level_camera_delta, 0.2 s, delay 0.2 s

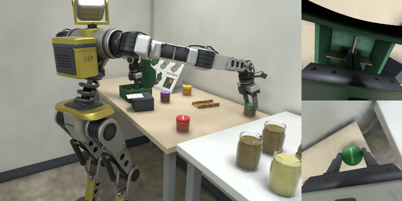R 520 384 1072, 33 94 8, 24 0 -97, 59. L -85 397 1385, 12 99 7, 49 0 -87, 2. Base. Camera 1250, 0 32 95, 100 0 0

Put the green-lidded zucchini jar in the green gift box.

R500500500500500500484 L501507500500500500498
